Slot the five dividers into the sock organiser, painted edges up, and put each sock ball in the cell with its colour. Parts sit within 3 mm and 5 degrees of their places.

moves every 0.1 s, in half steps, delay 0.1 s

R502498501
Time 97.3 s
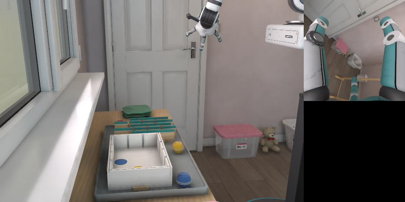C515 R569514633510531594599487494158t500410647i585472647m553573647r447573647l415472647e605403560

B503500500
B512501500
R500500500 B523502500
B533503501
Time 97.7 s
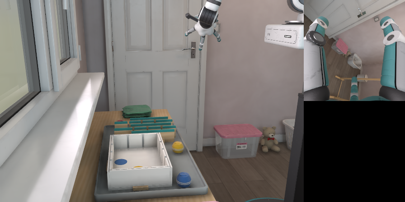C515 R565514633510531594599487494158t500410647i585472647m553573647r447573647l415472647e601403560

B540504501
B543504501
B542504500
B538504500
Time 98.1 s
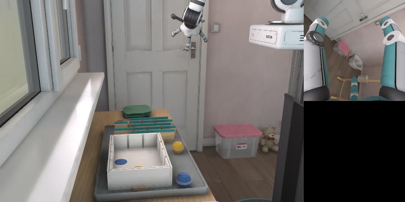C515 R545514631510531595599486494158t500410647i585472647m553573647r447573647l415472647e582403558

B531503501
B521502501
B509501500
hold
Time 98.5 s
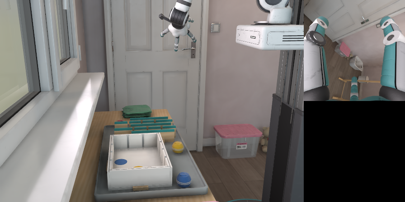C515 R535514630510531595599486494158t500410647i585472647m553573647r447573647l415472647e573403557

hold
hold
hold
hold
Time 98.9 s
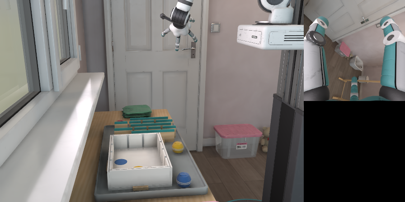C515 R536514630510531595599487495158t500410647i585472647m553573647r447573647l415472647e573403558

hold
hold
hold
Ri501500500l499500500
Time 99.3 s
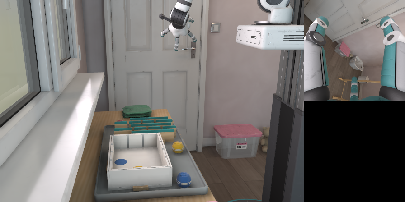C515 R536514630510531595599486495158t500410647i585472647m553573647r447573647l415472647e573403558

Ri507498497l493498497
Ri514496493l486496493
Ri523493485l477493485
Ri519494487l481494487
Ri513495490l487495490
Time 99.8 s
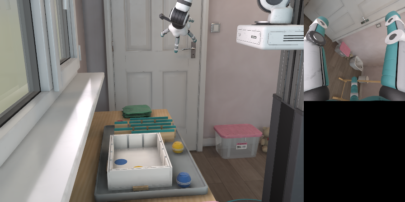C515 R536514630510531595599486495158t500410647i602467638m553573647r447573647l398467638e573403558

Ri508497494l492497494
hold
hold
R495508489495504503500t500503500m498498500r502498500
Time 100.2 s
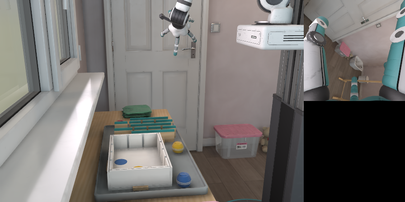C515 R536514630510531595599486495158t500410647i612463630m553573647r447573647l388463630e573403558

R488520478489510507500t500506500m496495500r504495500
R481530466486514510500t500509500m495493500r505493500
R476536457483518513500t500510500m494492500r506492500
R472542449479520514500t500510500m494491500r506491500
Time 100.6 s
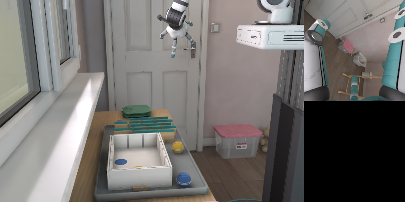C515 R532519624515540591599491487148t500418647i611464631m548567647r452567647l389464631e569405555

R472544447477522516500t500507500m494491500r506491500
R472546447475524517500t500505500m494491500r506491500
R470546448478524518500t500505500m494491500r506491500
R470548448478524518500t500506500m494491500r506491500
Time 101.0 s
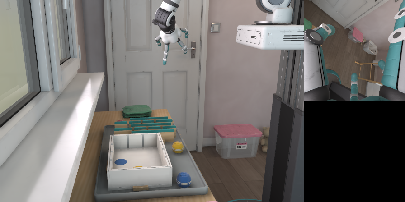C515 R526530612524556579596500471125t500427647i611464631m541556647r459556647l389464631e563409553

R472546447478524518500t500507500m493491500r507491500
R472546449478524518500t500508500m493491500r507491500
R472546449478524518500t500508500m493491500r507491500
R472546449480524520500t500508500m493491500r507491500
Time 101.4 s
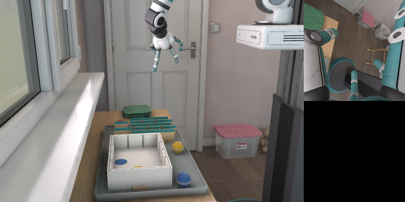C515 R519541600529571564588507453102t500436647i611464631m533546647r467546647l389464631e558413552

R472546449480524520500t500508500m493490500r507490500
R472544449480524520500t500508500m493490500r507490500
R472544449482526519500t500509500m493490500r507490500
R472546449482526519500t500510500m493490500r507490500
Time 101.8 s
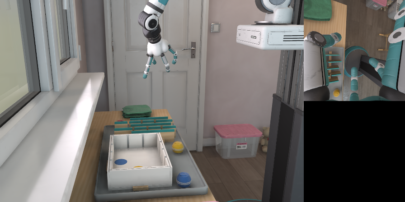C515 R512552588528583548576511437078t500445647i611464631m525535647r475535647l389464631e553418551

R473546451482526519500t500511500m493490500r507490500
R473546451482526519500t500511499m493490499r507490499
R474546449482526519500t500511499m496495499r504495499
R474546449482526519500t500511500m496495500r504495500
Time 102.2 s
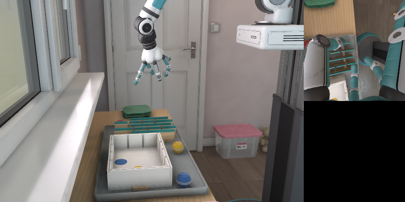C515 R505563576524592532560512421051t500458647i611464631m517524647r483524647l389464631e549423550

R473544451484528519500t500512500
R473544451484528519500t500511500m498497500r502497500
R474546449484528519500t500503499m498497499r502497499
R475546451486528518500t500511495i499500501m493490495r507490495l501500501
